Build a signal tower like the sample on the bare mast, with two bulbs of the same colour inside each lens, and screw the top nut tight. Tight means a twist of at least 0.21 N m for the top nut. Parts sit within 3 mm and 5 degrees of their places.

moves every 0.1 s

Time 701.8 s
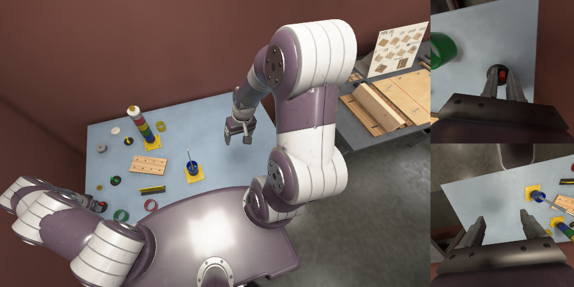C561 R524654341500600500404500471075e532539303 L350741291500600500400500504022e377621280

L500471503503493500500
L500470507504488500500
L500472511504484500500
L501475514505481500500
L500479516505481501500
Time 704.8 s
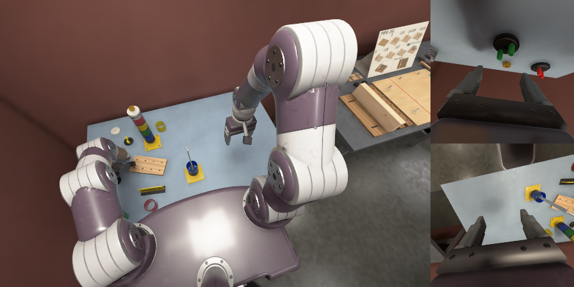C561 R524654341500600500404500471075e531539302 L357731329436575481528500404082e411627312

L505504500
hold
L500499500
hold
hold
hold
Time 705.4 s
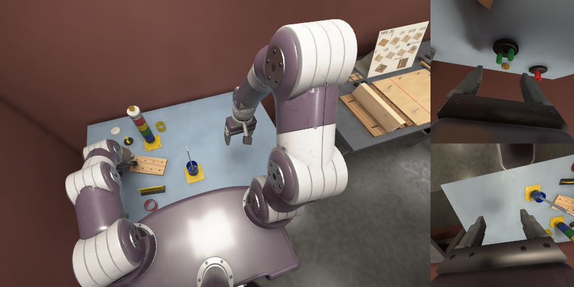C561 R524654341500600500404500471075e532539302 L358732330435573480530500405082e412629313

L501510500
L501520500
L501525499
L501523500
L501518500
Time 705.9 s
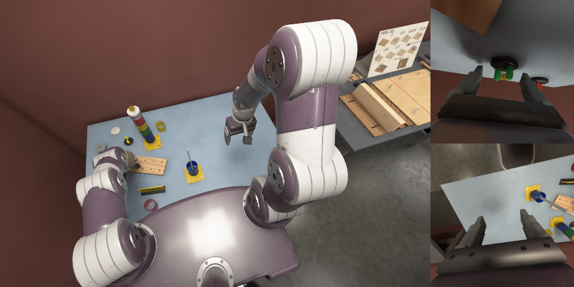C561 R524654341500600500404500471075e532539302 L358742330435573479531500405082e414641310

L501511499
L501505499
hold
hold
L500499499500500500460
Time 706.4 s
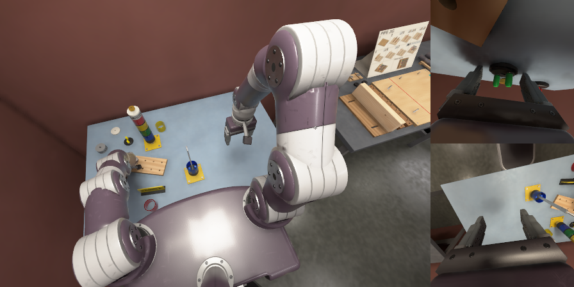C561 R524654341500600500404500471075e531539302 L358745330435573480530500405082e415645309

L500499499500500500460
L500499499500500500460
L501499499500500500460
L501499499500500500490
L501499500500500500490
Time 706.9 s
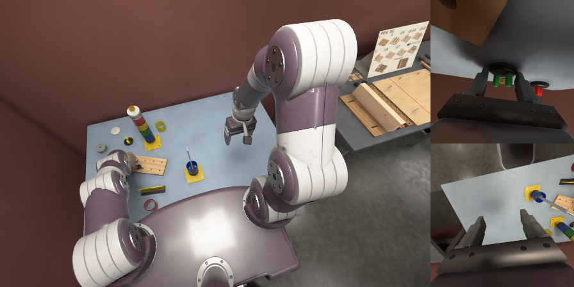C561 R524654341500600500404500471075e531539302 L358745330435573479530500405057e415645309

L500499500500500500490
L500499499
hold
hold
hold
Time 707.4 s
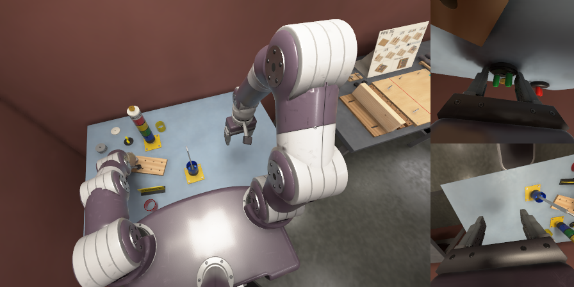C561 R524654341500600500404500471075e531539302 L358745330435573479530500405057e415645309

L501490500500502501500
L502479502500506501500
L505470506500511500500
L509466508500515500500
Re500500500 L513464510500517500500e505458502
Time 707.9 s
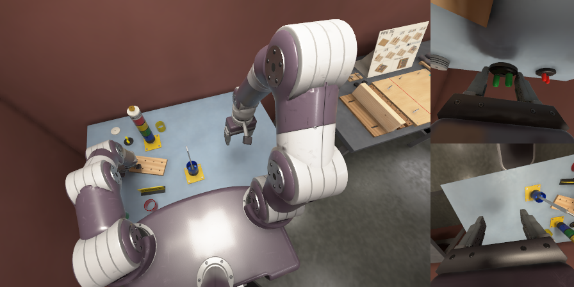C561 R524654341500600500404500471075e532539302 L361732333432573492512500401057e414630312

L516466511500518500500
L518467512500518500500
L519469512500518500500
L520470513500519500500
L522471513499519500500
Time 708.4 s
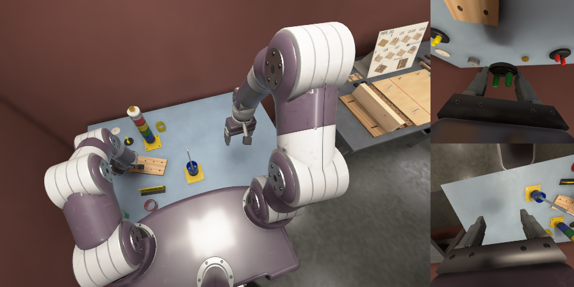C561 R524655341500600500404500471075e531539302 L371717340433573515478500402057e419611311

L523470512500519500500
L524470512500519500500
L525471511500519500500
L525472511500519500500
L526471510500519500500
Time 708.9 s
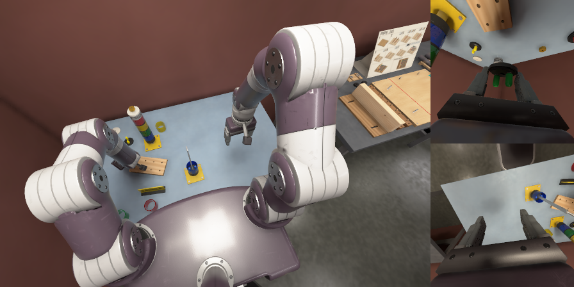C561 R524654341500600500404500471075e531539302 L384702346443573537446500416057e424595307

L527472509500519500500
L528472509500519500500
L529472509501519500500
L530472507501519500500
L531472506500520500500
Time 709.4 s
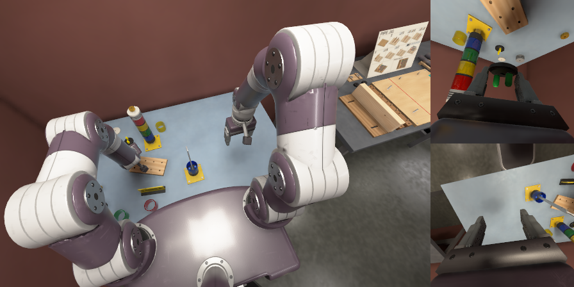C561 R523655341500600500404500471075e531539302 L399688350458573554421500439057e429581301

L532472505500520500500e510477480
Re500501497 L533472504500520499500e510477481
L534473503500519499500
L534473502500519500500
L536474501500520500500
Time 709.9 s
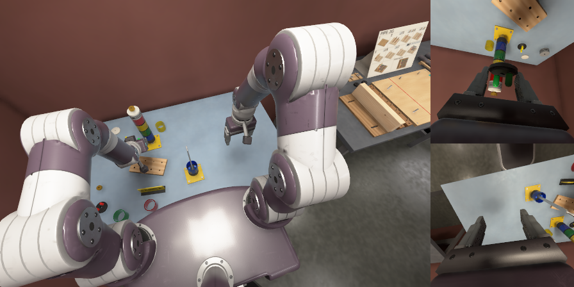C561 R523654341500600500404500471075e531539302 L416674351479573565405499469057e435567292

L537474500501520499500
L538474498501520499500
L539475497500519500500
L540477495500519500500
L542478494500520499500
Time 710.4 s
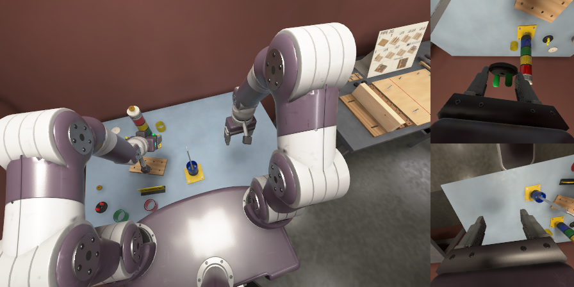C561 R523654341500600500404500471075e531539302 L437661349502573568400499503057e440557283

Re500500499 L543480493500520499500e508482493
Re500500498 L544483492500520499500e509484496
L546487491500520499500
L548492490500520499500
L546497491501518499500
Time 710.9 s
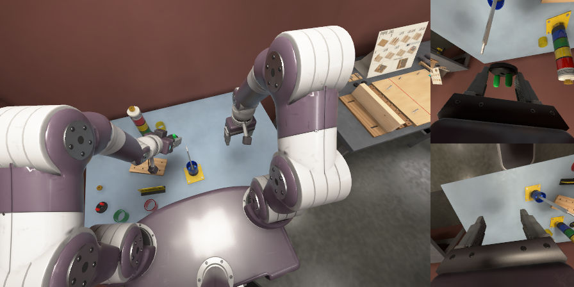C561 R523655341500600500404500471075e531540302 L460656345525573563407499537057e446550280

L541502493501516499500
L530504496500512499500
L520503498500508500500
L509501499
L503500499
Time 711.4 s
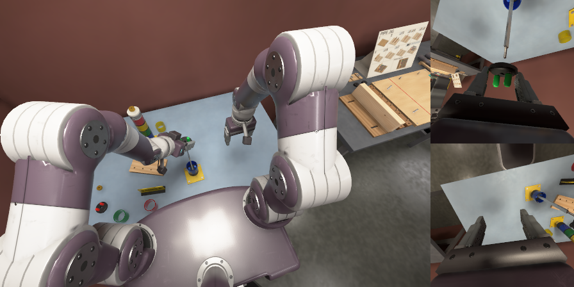C561 R523655341500600500404500471075e531540302 L471657344534573559414499550057e450551282

hold
hold
hold
L500499499
hold
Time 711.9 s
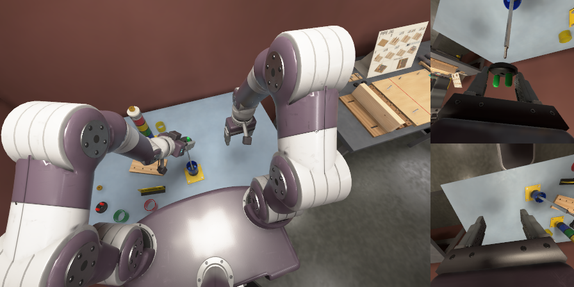C561 R523655341500600500404500471075e531540302 L472657344534573559414499550057e450552282

L499499499
hold
hold
hold
hold
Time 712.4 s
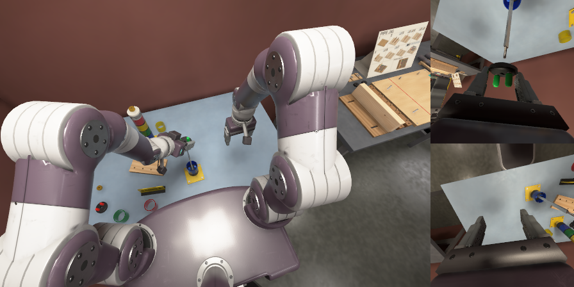C561 R523655341500600500404500471075e531540302 L471657344534573559414499550057e450552282

hold
hold
L500507499
L500514498500501500500
L500515498
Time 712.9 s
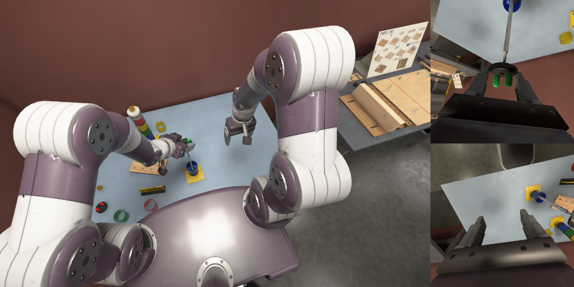C561 R523655341500600500404500471075e531540302 L471661344535573559414500551057e450554284

L499512498
L500506499
hold
L500499498
hold
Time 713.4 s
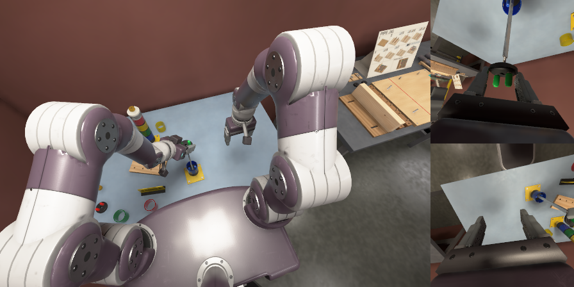C561 R523655341500600500404500471075e531540302 L471664343535573559414500551057e450556286

hold
hold
L500509499
L500518499
L500519499
L499516499
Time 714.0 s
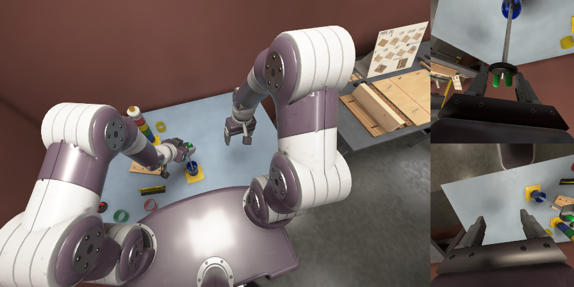C561 R523655341500600500404500471075e531540302 L471670344535573559414500551057e450561290

L499520499
L500527499
Re499498503 L500538499e501516509
L499546499e502544522
L499550499
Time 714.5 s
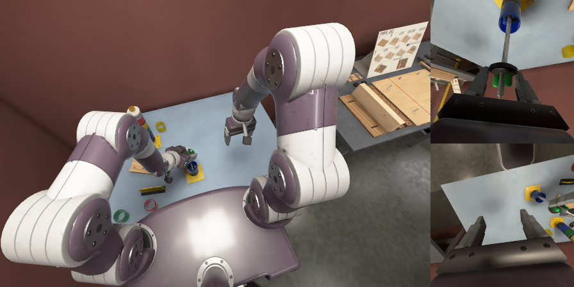C561 R523654341500600500404500471075e531539303 L471687344535573558414500551057e451576299

L499551499
L499549499
L499546499
L499536499
L499525499
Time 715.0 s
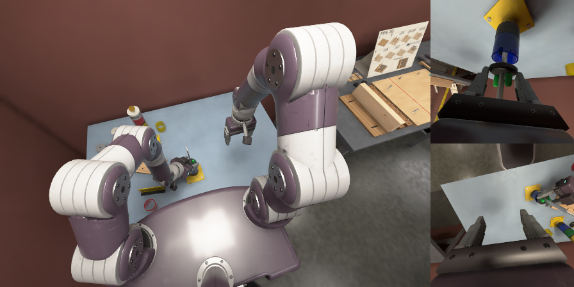C561 R523654341500600500404500471075e531539302 L471711344535573558414500552057e451600306

L500515499
L500510499
hold
L499503498
hold
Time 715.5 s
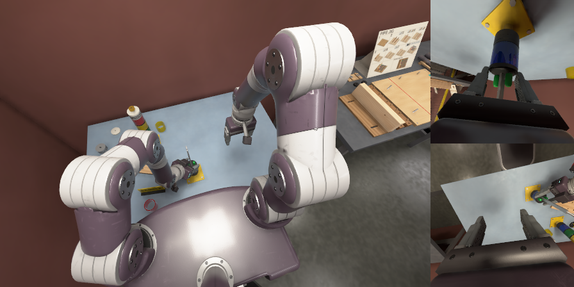C561 R523654341500600500404500471075e531539303 L471716344535573559414499551057e451605307

hold
L499503498499500500519
hold
hold
hold
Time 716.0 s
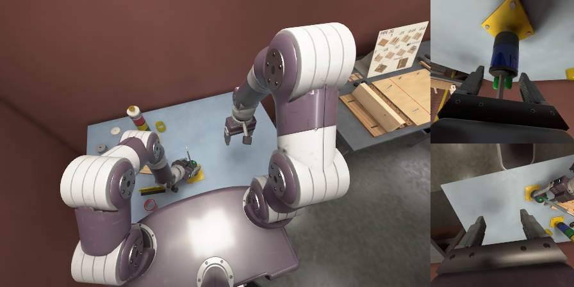C561 R523654341500600500404500471075e531539302 L471717343535573559414500551076e451606307

L497493495
L493483487
L489477481500499500500
L487478481501497499500
L479482482501493499500
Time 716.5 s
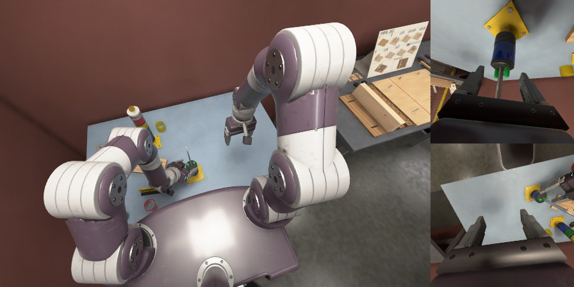C561 R523654341500600500404500471075e531539302 L467709337534573559413500550076e448598305

L467487482502488499500
L457493482502484499500
L450500482503483499500
L448506482503483500506
L447509482502482500500
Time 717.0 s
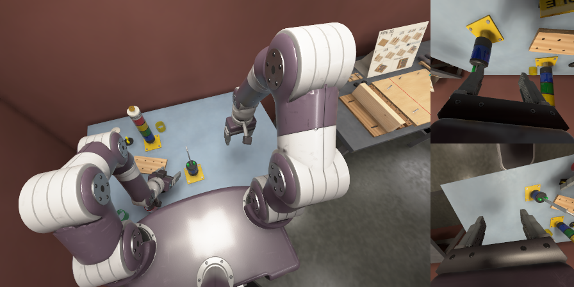C561 R523654341500600500404500471075e531539302 L445707328519570569403500526076e431599299

L447511481502482500500
L449513479502482500500
L450514477501482501500
L451514476500482501500
L452514473500481500500
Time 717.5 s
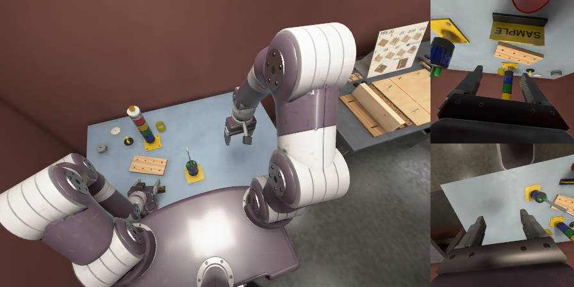C561 R523654341500600500404500471075e532539302 L419714318496568573400500494082e410608287

L453515471501481500500
L455516468501481501500
L457517465500481501500
L459517463500481501500
L461517462500481501500
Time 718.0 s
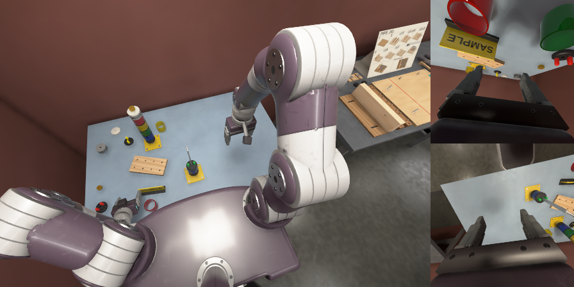C561 R524654341500600500404500471075e532539302 L395723301472567569407501462082e396617267

L466516463501482501500
L471515466501484502500
L478512473501487502500
L486508482500491501500
L493504489500495500500
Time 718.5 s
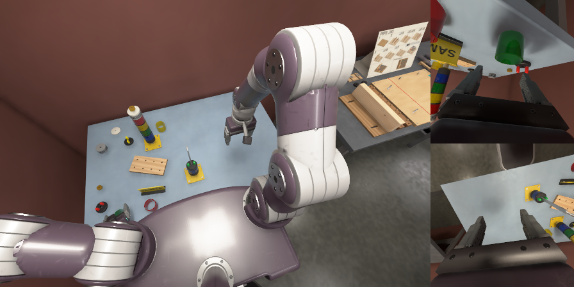C561 R524654341500600500404500471075e532539303 L382730287455565562419500441082e393625252

hold
hold
hold
hold
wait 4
L501500501
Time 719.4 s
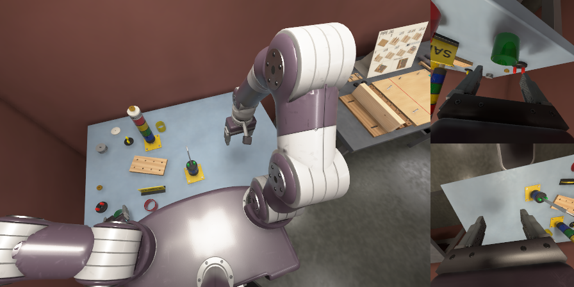C561 R524654341500600500404500471075e532539303 L381730285454565561421500439082e393626251

hold
L501499500
hold
L501500500
L501508500
L501516499
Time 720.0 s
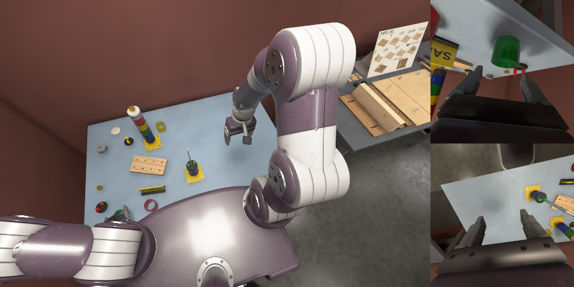C561 R523654341500600500404500471075e531539303 L381733286454565561420501439082e393627251

L501519499
L501517499
L501513499
L501509499
hold
